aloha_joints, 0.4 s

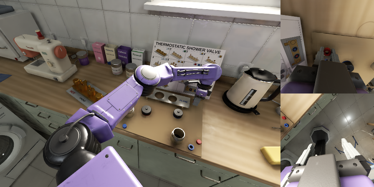R joints 152 65 58 127 -16 -119 97, 354 -235 268, 0 0 -100, 0 -100 0, 94. L joints 94 17 70 45 -45 -95 -13, 667 190 48, 0 0 -100, -92 -39 0, 24. Torso joints 767. Base. Head 47 46. Camera 106 59 605, 47 51 -72, 74 -68 0
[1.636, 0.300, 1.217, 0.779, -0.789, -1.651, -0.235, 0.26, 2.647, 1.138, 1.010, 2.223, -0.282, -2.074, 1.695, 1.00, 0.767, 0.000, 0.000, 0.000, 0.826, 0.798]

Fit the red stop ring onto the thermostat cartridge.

[1.879, 0.643, 1.216, 1.269, -0.725, -1.796, -0.042, 0.15, 2.650, 1.135, 1.011, 2.221, -0.277, -2.076, 1.697, 1.00, 0.766, 0.000, 0.000, 0.000, 0.826, 0.798]
